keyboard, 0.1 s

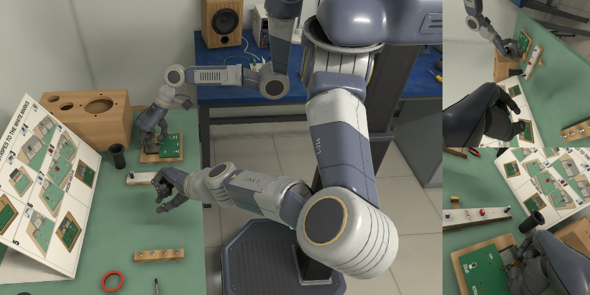R -214 827 884, 0 100 1, -79 1 -62, 9, tips 18 30 106, 18 64 108, 7 43 74, -10 40 66, -22 39 60. L -140 704 540, -67 73 -17, 24 -1 -97, 4, tips 15 -33 125, 16 -60 125, 6 -44 74, -10 -40 66, -21 -39 59. Base. Camera 855, 1 69 72, 100 -1 0

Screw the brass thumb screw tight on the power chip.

R> s1 q11 L> x1
